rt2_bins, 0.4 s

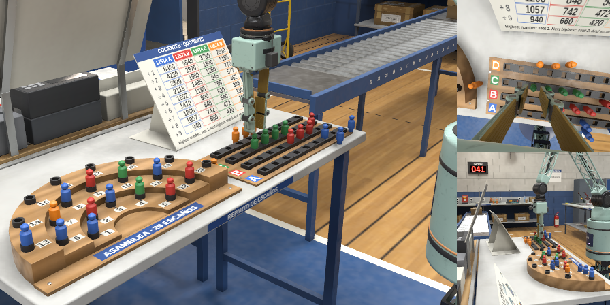R 625 153 935, 0 0 -100, 0 -100 0, 34. Base. Camera -308 1374 1487, 59 -71 -39, -76 -64 0

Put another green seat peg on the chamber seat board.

0 128 128 98 128 128 128 206 128 128 128
